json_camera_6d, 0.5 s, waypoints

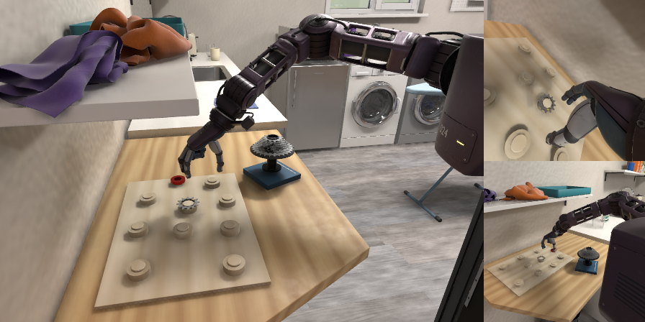R -91 22 771, 1 90 43, -95 14 -27, 63, tips 13 2 104, 20 77 105, 5 78 105, -8 34 55, -18 33 50. Base. Camera 1335, 0 -90 -44
{"arm": {"position": [-0.091, 0.022, 0.771], "rotation": [0.304, 0.409, -0.860, -0.953, 0.136, -0.272], "gripper": 0.063, "thumb": [0.013, 0.002, 0.104], "index": [0.020, 0.077, 0.105], "middle": [0.005, 0.078, 0.105], "ring": [-0.008, 0.034, 0.055], "little": [-0.018, 0.033, 0.050]}, "base": [0.000, 0.000, 0.000]}

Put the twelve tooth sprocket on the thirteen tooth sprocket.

{"arm": {"position": [-0.129, 0.081, 0.765], "rotation": [-0.007, 0.430, -0.903, -1.000, -0.006, 0.005], "gripper": 0.064, "thumb": [0.013, 0.002, 0.104], "index": [0.020, 0.077, 0.105], "middle": [0.005, 0.077, 0.106], "ring": [-0.009, 0.034, 0.055], "little": [-0.018, 0.033, 0.049]}, "base": [0.000, 0.000, 0.000]}
